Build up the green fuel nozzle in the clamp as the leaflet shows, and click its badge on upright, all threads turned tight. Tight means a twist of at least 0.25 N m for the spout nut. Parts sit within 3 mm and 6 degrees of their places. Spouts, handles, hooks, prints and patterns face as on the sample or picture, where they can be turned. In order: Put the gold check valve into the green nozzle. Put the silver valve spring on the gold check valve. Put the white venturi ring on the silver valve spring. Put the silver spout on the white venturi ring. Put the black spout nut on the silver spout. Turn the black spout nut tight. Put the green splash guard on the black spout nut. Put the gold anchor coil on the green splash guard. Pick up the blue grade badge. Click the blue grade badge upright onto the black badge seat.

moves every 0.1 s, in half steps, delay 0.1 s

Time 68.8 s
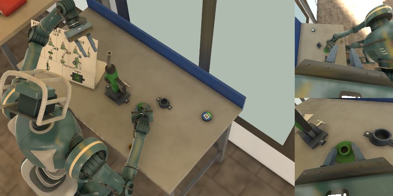C559 R458953507495553585600499506045e437932390 L414822499536574444416499445038e346838541

R500500500500500500460
R500500500500500500464
hold
hold
R500494500
R500484500
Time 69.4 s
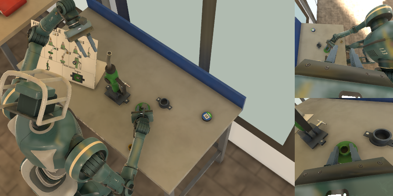C559 R458952507495553585600500506034e437932390 L414822499536574444416499445038e346838541

R497462499501500502500
R493434499503498503500
R488406497506494504500
R480384496507490506500
R473374494508488507500
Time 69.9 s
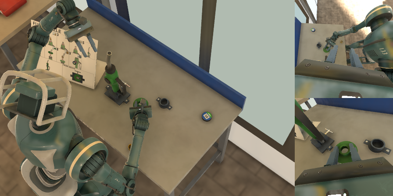C559 R455933507491550586600502509034e441930391 L414822499536574444416499445038e346838541

R470368496508488507500e528488533
R470366496510488509500e528486542
R469366499510488509500e530482552
R466366502511488510500
R465366505511488510500
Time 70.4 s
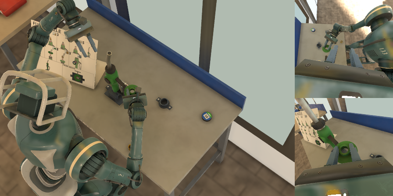C559 R447898506478541588598508520034e449926403 L414822499536574444416499445038e346838541

R465368505511488510500
R463370506511490510500e525462581
R462372508514490511500e518456584
R463376510514492511500e515452583
R469396509510494509500e511454569
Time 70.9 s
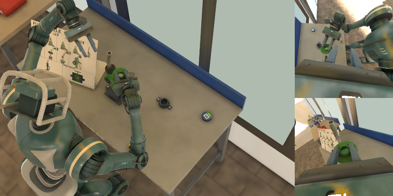C559 R437864508467529590594515530034e456915423 L414822499536574444416499445038e346838541

R476426506508496507500
R486458504504496505500
R496484502
hold
hold
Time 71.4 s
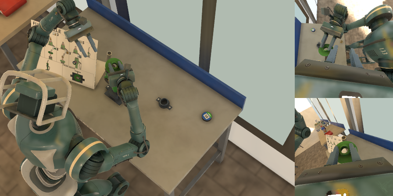C559 R434854509463525590593517533034e457909431 L414822499536574444416499445038e346838541

hold
hold
hold
R500502500
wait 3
R496498511
R493494523
R487490541
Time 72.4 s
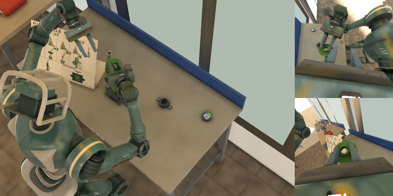C559 R433854510463525590593517533034e457909432 L414822499536574444416499445038e346838541

R484486553
R480486559
R481488556
R485494544
R490502531
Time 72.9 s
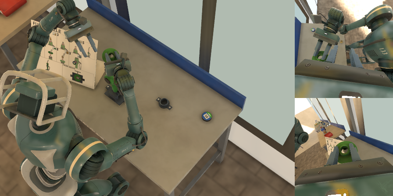C559 R429851524463525590593517533034e454903440 L414822499536574444416499445038e346838541

R494512516
R494520507e485518496
R492532506
R487544510500500500500
R483564516
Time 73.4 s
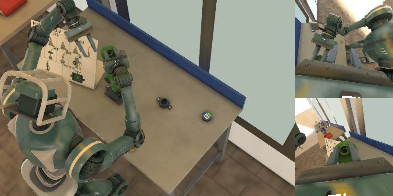C559 R427855527464523590593517533034e450907439 L414822498536574444416499445038e346838541

R481572517
R481572517491500495500
R481568517486500489500
R483560516477500478500
R487556515468500468500
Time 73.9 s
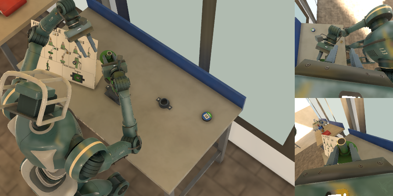C559 R423869531465529589594513532034e448911436 L414822498536574444416499445038e346838541

R491554510468500468500e515468524
R496556506473500475500e507482515
R497558503483500486500
R499554503490500493500
R501548502
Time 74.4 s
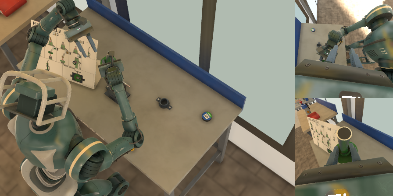C559 R422880533474551582595500531034e450908439 L414822499536574444416499445038e346838541

R501542502
R501536502
R501536502
R501536502
R501534502
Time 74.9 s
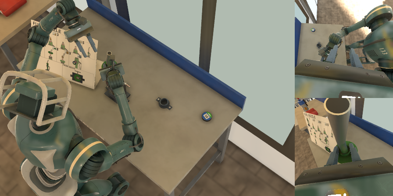C559 R422887533474551582595499531034e450911435 L414822499536574444416499445038e346838541

R501530502
R501532502
hold
hold
R501530502
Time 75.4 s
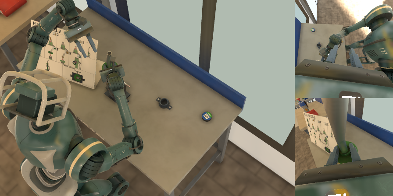C559 R422888533474549583595499531034e450912434 L413822498536574444416499445038e346838541

R501526502
R501518502
R501510502
R501504502
R501502502
hold
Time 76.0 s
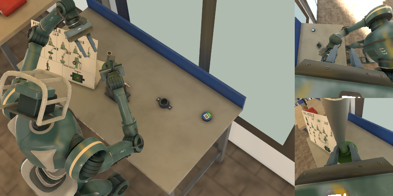C559 R422888533474552581595499531034e450911435 L414822499536574444416499445038e346838541

R501500502
hold
hold
R501500502498500501516
hold
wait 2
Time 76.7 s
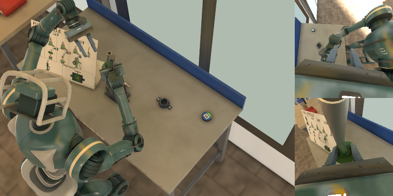C559 R422888533474553581595500531049e450910436 L414822499536574444416499445038e346838541

hold
hold
R502498495
R506496484
R511492466e506510484
R516486447
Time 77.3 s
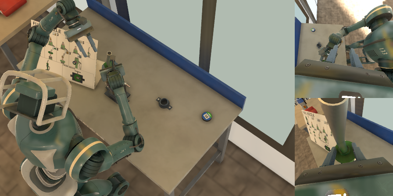C559 R423887531474553581595500531050e451911434 L414822499536574444416499445038e346838541

R521490429500498500500
R529504413498496501500
R532526400497494503503
R534546390495494504500e516540388
R535564388495494502500e505542369
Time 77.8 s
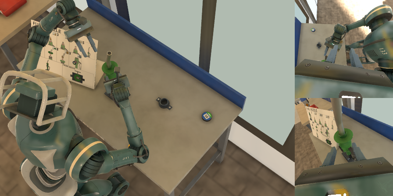C559 R429889509471553579594501533053e457918415 L414822499536574444416499445038e346838541

R536576390496494502500e496536353
R535582397496494502500e485526344
R535588401e472512339
R532592405498498501500e459500341
R529596408
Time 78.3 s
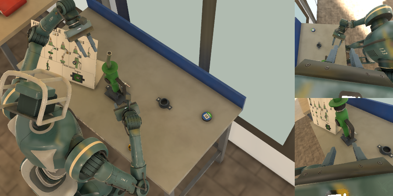C559 R438909481467555577593504537053e452923375 L414822499536574444416499445038e346838541

R526598412500502500500
R520600412502504499500
R515598412503506497500e420460385
R509592413505508496500e416458404
R503578424503508497500e424462429
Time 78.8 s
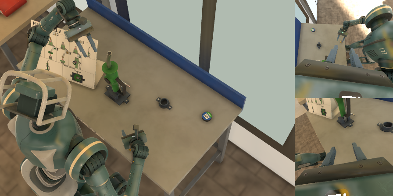C559 R444934458470554579594502535053e433914342 L414822499536574443416499445038e346838541

R500554445503506497500
R500530470
R499514487
hold
hold
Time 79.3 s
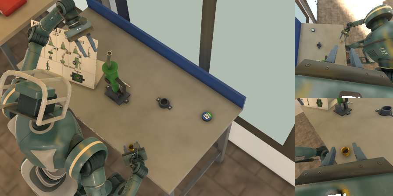C559 R444944448474553581595499531053e425910336 L414822499536574444416499445038e346838541

hold
hold
hold
R498498501
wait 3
R500506500500500500497
R499512503500500500494
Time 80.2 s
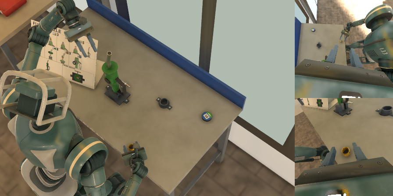C559 R444944448474553581595499531053e425910336 L414822499536574444416499445038e346838541

R497520508
R498526510
R498530510
R498530510
R497522508
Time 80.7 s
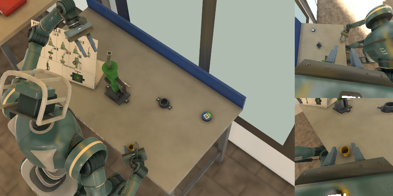C559 R443950450473553581595500532047e425913339 L414822499536574444416499445038e346838541

R498514505500500500497
hold
R500502500
hold
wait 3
R500500500500500500460
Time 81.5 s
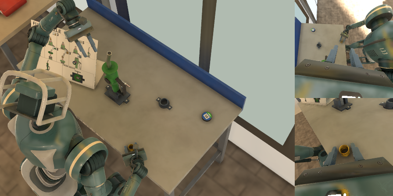C559 R443953451474553581595499531044e424914340 L414822499536574444416499445038e346838541

R500500500500500500460
R500500500500500500461
hold
hold
hold
R500496500
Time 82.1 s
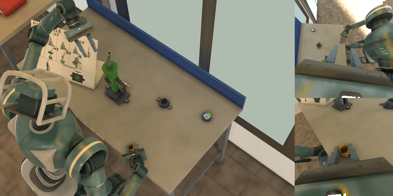C559 R443953451474553581595499531030e424914340 L414822499536574444416499445038e346838541

R500486500
R500464504499498503500
R499440512499494507500
R498416525501490513500
R494398540502486519500
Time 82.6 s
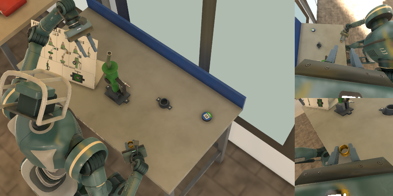C559 R443941454468551580594504535030e431913340 L414822499536574444416499445038e346838541

R492388550502486523500
R490386555500488524500e578522571
R488388560501492522500
R487390563502496519500
R484388566503500516500
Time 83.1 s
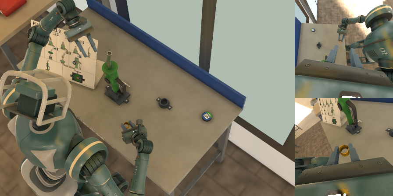C559 R440912468452543576588521543030e451918359 L414822499536574444416499445038e346838541

R485390568504504514500
R483392571503510512500
R482394574504514509500e543496621
R482396574505516506500e536490629
R482396578506518504500e529478634
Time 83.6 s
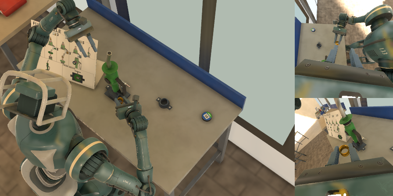C559 R435884487455537581589528536030e464917389 L414822499536574444416499445038e346838541

R483400580507522501500e523466634
R482402582509526500500e512456635
R482406582508528499500e503448630
R484410582509530496500
R487424569507526497500
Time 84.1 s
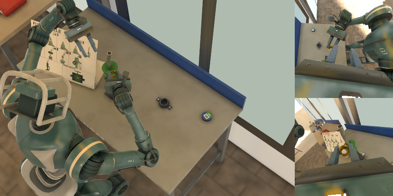C559 R431859509475531592595526517030e467905424 L414822499536574444416499445038e346838541

R493448549505520498500
R497472528504512498500
hold
R501498502
hold
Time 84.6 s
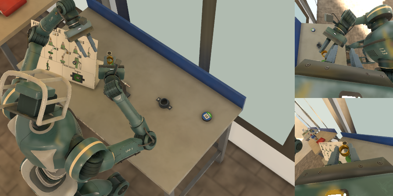C559 R429851516485529595597524508030e465898434 L414822499536574444416499445038e346838541

hold
R500500500
R499500503
R499498512
R500498524
R498496540
R497494552
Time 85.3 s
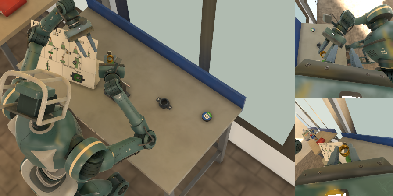C559 R429851519485529594597524508030e464897436 L414822499536574444416499445038e346838541

R496498545
R497506532
R497514517
R493522510
R490532507
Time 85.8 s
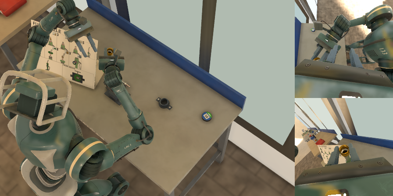C559 R429852528485529595597524508030e462897439 L414822499536574444416499445038e346838541

R487544510
R486556513
R485562515
R484560514497500497500
R484554514491500491500
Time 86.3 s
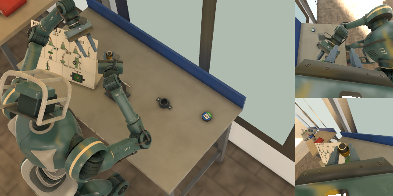C559 R425866531485529594597524508030e458905435 L414822499536574444416499445038e346838541

R487548510482500480500
R491544509474500470500
R494540505474500470500
R497540503476500476500
R498538501485500485500
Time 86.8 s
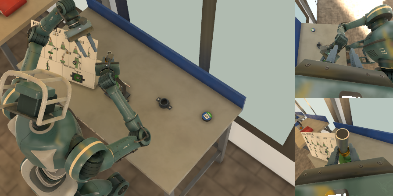C559 R422878534493548587600505505030e459900439 L414822499536574444416499445038e346838541

R500532500
R500522500499500498500
R500512500
hold
hold
